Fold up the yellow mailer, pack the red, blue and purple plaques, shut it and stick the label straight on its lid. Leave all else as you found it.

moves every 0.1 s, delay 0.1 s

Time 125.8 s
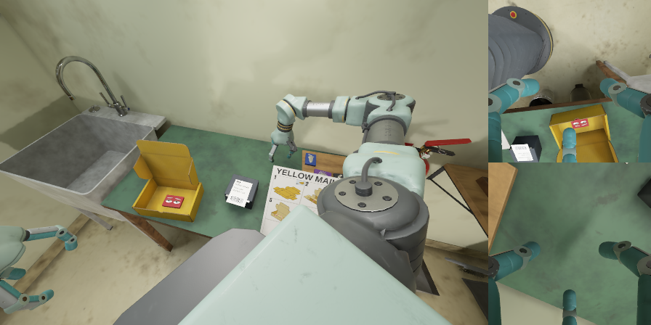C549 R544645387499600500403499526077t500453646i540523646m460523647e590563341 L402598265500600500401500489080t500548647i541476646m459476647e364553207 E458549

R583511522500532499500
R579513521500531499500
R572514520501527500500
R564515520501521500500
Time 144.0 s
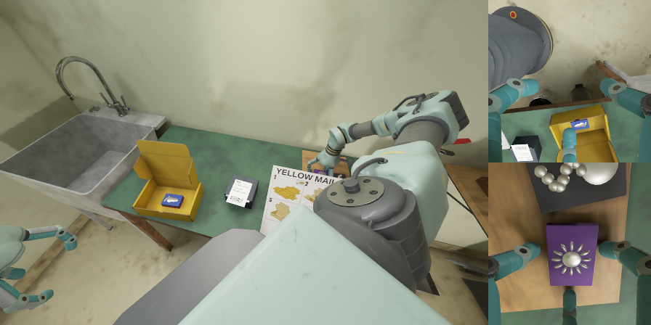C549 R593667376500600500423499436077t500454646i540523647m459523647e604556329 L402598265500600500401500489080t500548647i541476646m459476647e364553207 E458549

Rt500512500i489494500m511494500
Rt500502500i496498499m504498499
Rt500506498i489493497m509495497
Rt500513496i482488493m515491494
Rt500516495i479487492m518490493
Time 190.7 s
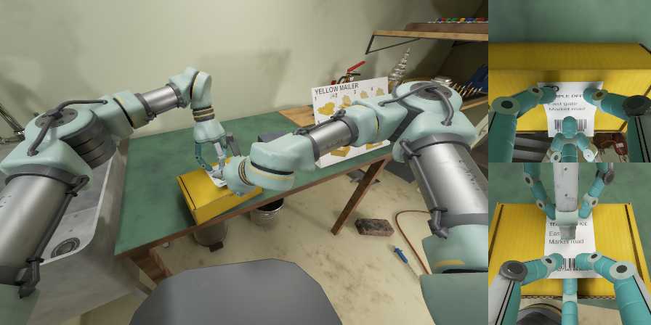C539 R489589338463572559592535516020t500483647i514508647m483510647e577534322 L478591355517595475548514587038t500527646i522486647m476486647e426541313 E493539

R514494477492500494500i503502500m493502499 Li511503502
R516492474490500493500t500495500i505503500m491504498 Lt500512503
R514494478488500492500m499502500
R513495481488500493500m502500500 Li511502502
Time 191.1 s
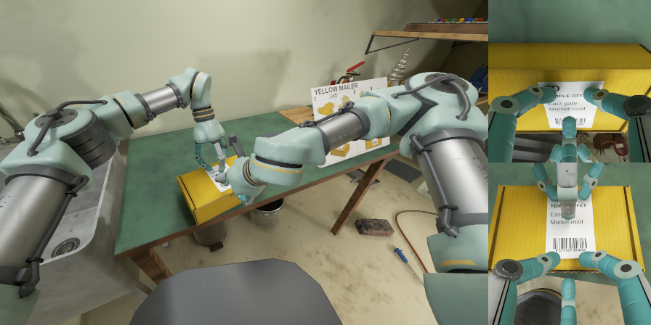C539 R493588331467579553594530513032t500478647i519511647m475512646e578530321 L478591355517595475547514587038t500527646i523487646m476486647e425541314 E493539

R511496484489500494500 Li512502502
R508497488492500495500m503499500 Lt500512503i512501502
R504497493
R501498497 Li512501503
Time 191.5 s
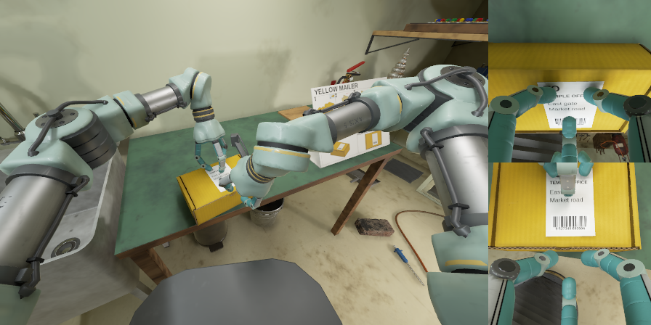C539 R497587326473586543596525510032t500476647i521512647m478512647e579527320 L478591355517595475547514587038t500527646i523487646m476486647e426541314 E493539

Li513501503
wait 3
Li514500503
R499501502 Lt500511504
hold
hold
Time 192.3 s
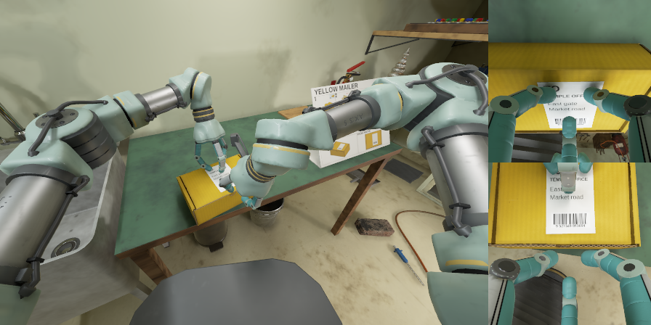C539 R497587325474587542596525509032t500476647i521512647m479512647e579526320 L478591355517595475547514587038t500527646i523487646m476486647e426541314 E493539

Li515500504
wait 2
R504496503t500499500i501500500m499501500 L499511499501500502500t500513503i516499503m499500500
R509491506t500496500i503502500m497502500 L500511498503500504500i517498503
R516485511i504502500 L500510497508501506500e494505500
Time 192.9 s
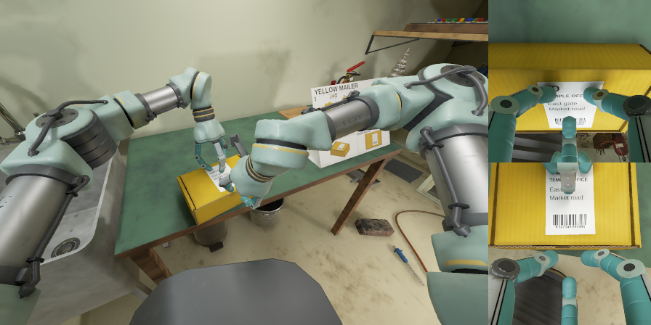C539 R497587326474587542596525510032t500476647i521512647m479512647e579527320 L478591355517596476547514587038t500527646i523487646m476486647e426541314 E493539

R522480514t500497500m497502500 L501509496511501508500e492505499
R528478519497502499500t500496500i504502500m496502500 L501508496514501510500i517497503
R532477522495504499500 L501509496514500510500
R536477526491507498500t500495500i504502500m495503500 L500508497512500509500t500511502
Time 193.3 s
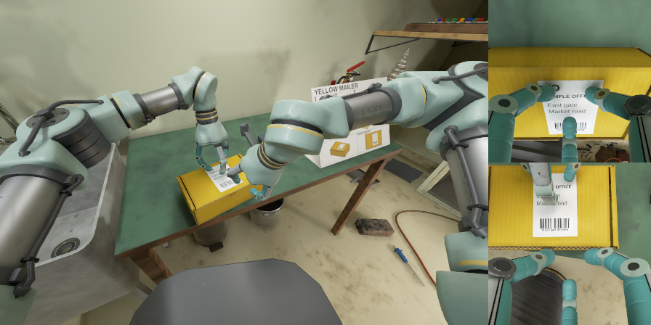C539 R504582330474587542597524509041t500471647i525514647m475514647e588525315 L479592354509599487547507588042t500529647i526487646m475486647e423541313 E493539

R539478529489509497500t500497500m497502500 L500507498509500506500t500510502i513496503
R540478531487510496500t500495500i505503500m495503500 L499503499505500504500t500508502
R541479531487511496500t500497500i503502500m497502500 L499499498t500508501i512495502m497498500
R541478531487511496500t500493500i506504500m494503500 L501492494i511495502
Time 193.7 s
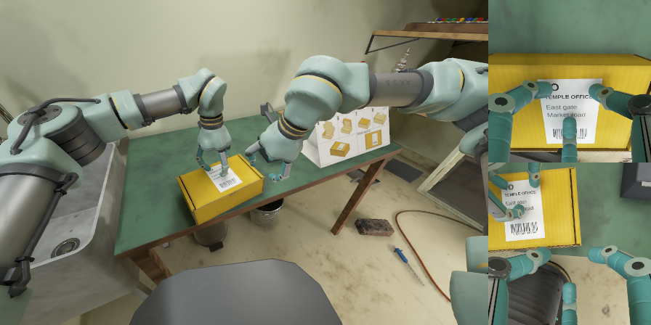C539 R516575338480592534597522498051t500466647i529517647m471517647e597524310 L479592353501600499546500589049t500535648i531486647m475486647e422539312 E493539

R540479529487511496500 L504487488t500503500i508495502
R534481524489509497500 L509488481t500495499i503498501
R527485518491507497500 L512493477t500492498i491501498
R516490511 L511504480i488503498
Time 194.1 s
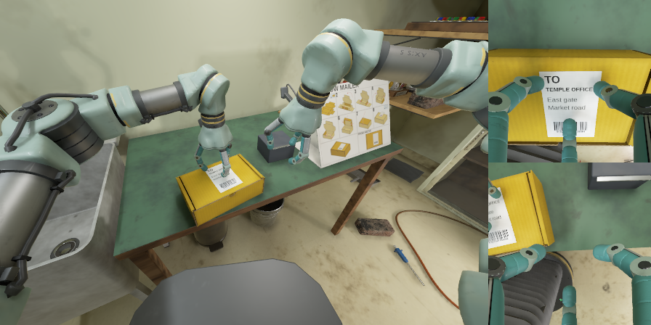C540 R530569347487597521597517483064t500460647i534520647m465520647e601521305 L480589350500600500546501589061t500539648i541481650m473484647e422537311 E493539

L508511486t500496499i489502497
L504514492
L501512496
L500508498
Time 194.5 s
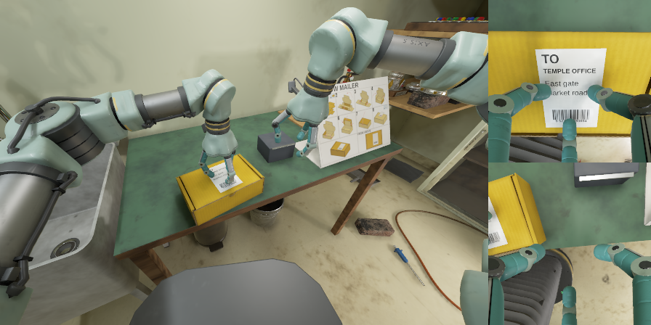C540 R534567350489598517597515479065t500459647i535520647m465520647e600520305 L484592345500600499546501589049t500532646i528484647m473484647e422539312 E493539

L499504498
R500499499 L500499498
L499492497t500503501i501499501m497499500
L497479489i502499501m497498500
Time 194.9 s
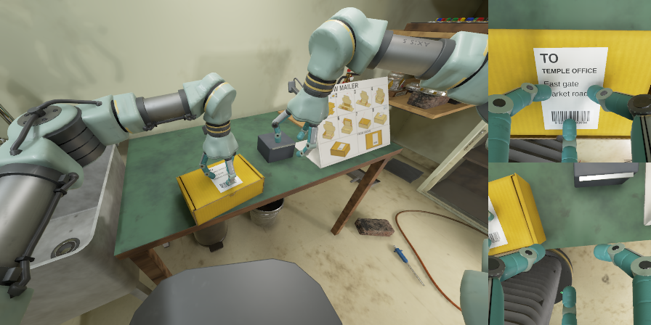C539 R534567351489598518597515479065t500459647i535520647m465520647e600520305 L484593345500600500546500589048t500532646i528484646m473484647e422539312 E493539

L492465479t500505500i504498500m496497500
L484454463i503498500m497498500
L475451449i503498500m497499500
L463455441t500503500i503498500m497499500e455478476
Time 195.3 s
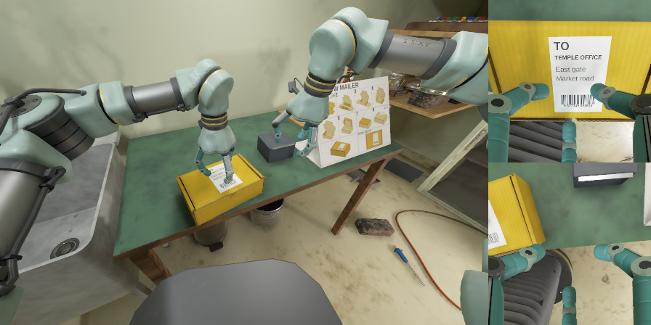C540 R534567350489598518597515479065t500459647i535520647m465520647e600520304 L482584340500600500546500589057t500537647i531482647m469482647e419534309 E493539

L453463437t500504500i504498500m496498500e448486472
L445470437t500505500i505497500m495497500e442489466
L443474438e442492462
L449478446
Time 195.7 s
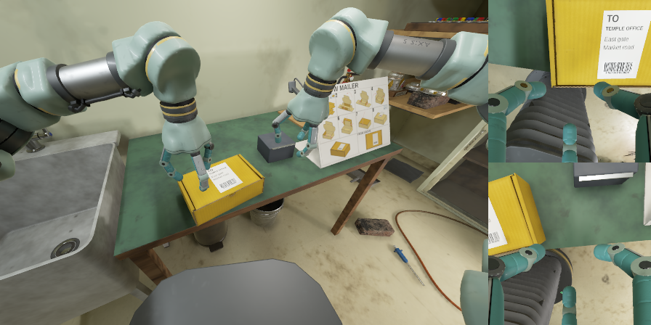C540 R534567350489598518597515479065t500459647i535520647m465520647e601520305 L469571321500600500546500589065t500541647i535480647m465480647e403527301 E493539

L459483457
L474489473
L487494486
hold
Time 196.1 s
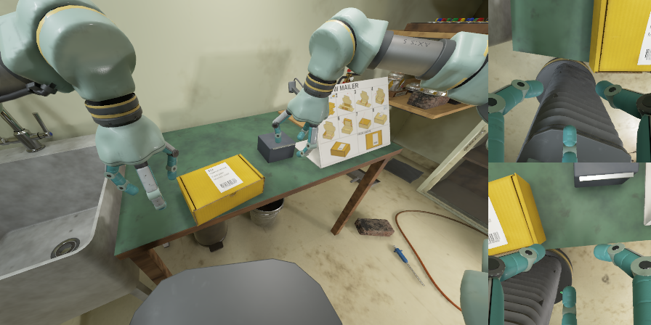C539 R534567351489598518597515479065t500459647i535520647m465520647e601520305 L454565306500600500546500589070t500542647i537479647m463479647e389525290 E493539

hold
hold
hold
hold
hold
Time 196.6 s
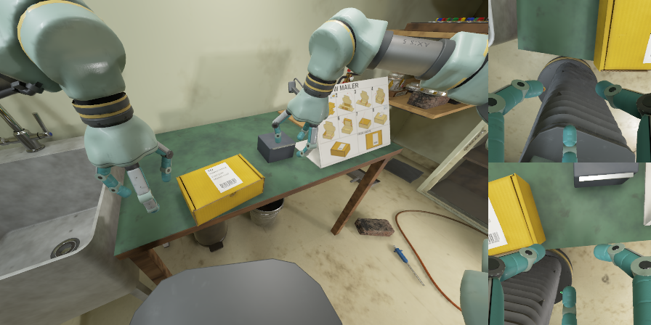C540 R534567351489598518597515479065t500459647i535520647m465520647e601520305 L453565305500600499546501589070t500543647i537478647m463479647e388525289 E493539

R500498498
R500498497
hold
hold
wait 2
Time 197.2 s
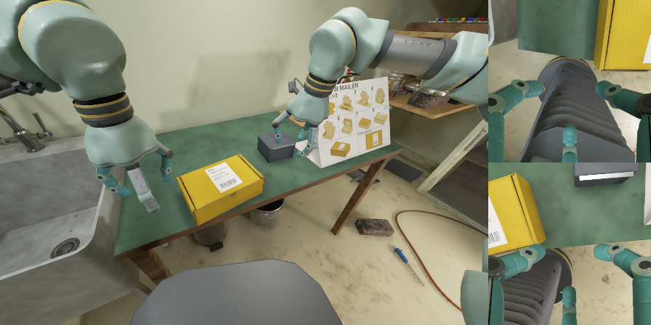C540 R534566350489598518597515479065t500459647i535520647m465520647e601520305 L453565305500600499546501589070t500543647i537478647m463479647e388525289 E493539

L509504506t500499500i499501500m501500500
L519510515t500497500i497502500m503502500
L535519528t500492499i490506498m511506498
L547526538t500497500i497501500m503502500
L555530544t500495499i493504499m506504499
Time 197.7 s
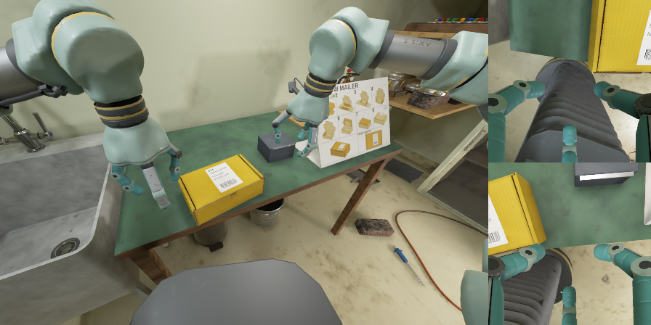C539 R534566350489598518597514479065t500459647i535520647m465520647e601520305 L458568309500600499546501589062t500539646i534481646m466481646e392526294 E493539

L557532546t500486496i484509495m515509495
L555533544t500496499i496503499m505502499
L551533539t500489498i487507496m514507496
L544533532t500505503i507496503m494496503
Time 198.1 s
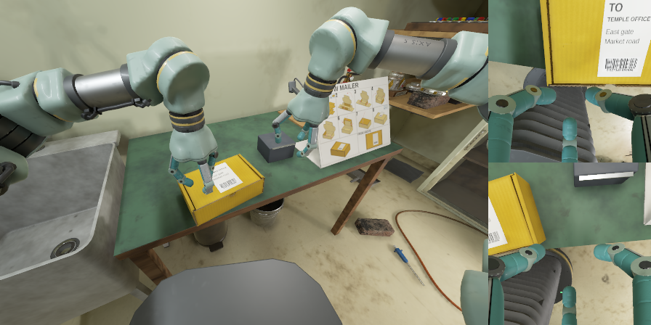C540 R534567350489598518597515479065t500459647i535520647m465520647e601520305 L476578324499600499546502589037t500528644i522487643m478487643e410531305 E493539

L536532525
L524528515
L513524508
L505518502
